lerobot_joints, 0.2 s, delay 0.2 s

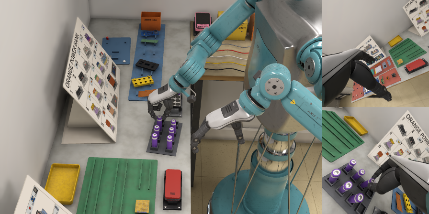R joints 45 4 -62 96 2 -99 71, 476 4 901, 0 0 -100, 98 -19 0, 6, tips 15 31 124, 16 59 125, 7 44 73. L joints 11 83 27 124 82 -89 31, 394 409 1179, 0 0 -100, -100 0 0, 96, tips 15 12 123, 21 -106 124, 4 -106 125. Torso joints 350. Base. Camera 664 1145 1997, -12 -73 -67, -99 16 1
{"right_j1.pos": 45.4, "right_j2.pos": 4.3, "right_j3.pos": -62.1, "right_j4.pos": 95.8, "right_j5.pos": 2.1, "right_j6.pos": -99.3, "right_j7.pos": 70.7, "right_grip.pos": 6, "right_thumb_x.pos": 15.5, "right_thumb_y.pos": 30.7, "right_thumb_z.pos": 123.8, "right_index_x.pos": 15.7, "right_index_y.pos": 59.2, "right_index_z.pos": 124.7, "right_middle_x.pos": 6.6, "right_middle_y.pos": 43.5, "right_middle_z.pos": 72.6, "left_j1.pos": 10.6, "left_j2.pos": 82.7, "left_j3.pos": 27.0, "left_j4.pos": 124.2, "left_j5.pos": 82.0, "left_j6.pos": -89.3, "left_j7.pos": 30.6, "left_grip.pos": 100, "left_thumb_x.pos": 15.1, "left_thumb_y.pos": 11.9, "left_thumb_z.pos": 123.1, "left_index_x.pos": 21.2, "left_index_y.pos": -105.6, "left_index_z.pos": 124.3, "left_middle_x.pos": 4.1, "left_middle_y.pos": -106.2, "left_middle_z.pos": 125.3, "t1.pos": 350.5, "forward.pos": 0.0, "left.pos": 0.0, "turn_left.pos": 0.0}

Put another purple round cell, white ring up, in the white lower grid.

{"right_j1.pos": 45.0, "right_j2.pos": 9.3, "right_j3.pos": -60.9, "right_j4.pos": 106.1, "right_j5.pos": 4.3, "right_j6.pos": -105.0, "right_j7.pos": 70.3, "right_grip.pos": 0, "right_thumb_x.pos": 16.5, "right_thumb_y.pos": 45.2, "right_thumb_z.pos": 119.9, "right_index_x.pos": 17.6, "right_index_y.pos": 45.9, "right_index_z.pos": 120.0, "right_middle_x.pos": 6.6, "right_middle_y.pos": 43.5, "right_middle_z.pos": 68.7, "left_j1.pos": 10.5, "left_j2.pos": 82.7, "left_j3.pos": 27.0, "left_j4.pos": 124.3, "left_j5.pos": 81.9, "left_j6.pos": -89.3, "left_j7.pos": 30.7, "left_grip.pos": 100, "left_thumb_x.pos": 15.1, "left_thumb_y.pos": 11.9, "left_thumb_z.pos": 123.1, "left_index_x.pos": 21.2, "left_index_y.pos": -105.6, "left_index_z.pos": 124.3, "left_middle_x.pos": 4.1, "left_middle_y.pos": -106.1, "left_middle_z.pos": 125.3, "t1.pos": 350.9, "forward.pos": -0.2, "left.pos": 0.0, "turn_left.pos": 0.0}
